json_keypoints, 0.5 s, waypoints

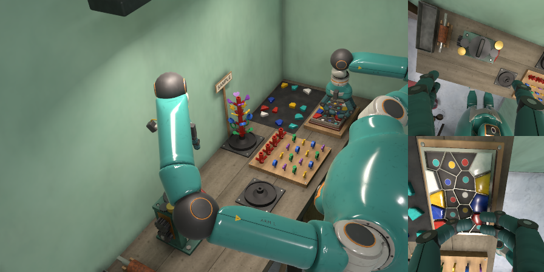R 189 -527 51, 0 -1 -100, -99 17 -1, 11, tips 0 -14 130, 12 14 131, -12 13 131. L 501 79 307, 0 0 -100, 0 -100 0, 126, tips 0 75 145, 12 -74 147, -12 -74 147. Base. Camera 78 821 1080, 34 -70 -63, -93 -34 -13
{"right": {"points": [187.9, -525.8, 171.3, 203.6, -529.3, 51.4, 173.4, -524.1, 51.3], "thumb": [0.0, -14.3, 130.2], "index": [11.5, 13.6, 131.0], "middle": [-11.5, 13.2, 130.7]}, "left": {"points": [501.3, 79.0, 427.5, 501.4, 5.8, 307.6, 500.8, 151.9, 307.4], "thumb": [0.0, 75.1, 145.4], "index": [11.5, -74.0, 146.6], "middle": [-11.5, -74.0, 146.5]}, "base": [0.0, 0.0, 0.000]}

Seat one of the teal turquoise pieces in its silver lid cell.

{"right": {"points": [266.8, -605.0, 180.6, 287.8, -612.6, 61.8, 259.8, -618.5, 60.7], "thumb": [0.0, -12.3, 129.0], "index": [11.5, 11.9, 130.5], "middle": [-11.5, 12.6, 130.3]}, "left": {"points": [501.1, 78.8, 427.6, 501.2, 5.6, 307.7, 500.6, 151.7, 307.5]}, "base": [-0.1, 0.1, 0.000]}
